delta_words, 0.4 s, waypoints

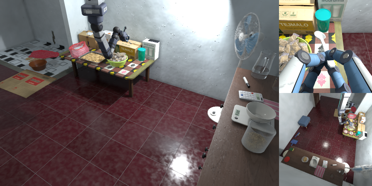R -129 767 2099, 40 64 66, 37 54 -75, 0, tips 0 -4 143, 6 -1 144, -3 6 146, -9 -1 145. Base. Camera 1172, 1 59 81, 100 -2 0

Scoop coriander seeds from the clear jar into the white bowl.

R up 38t500526479i464507468m502458456r540501463 B500500500
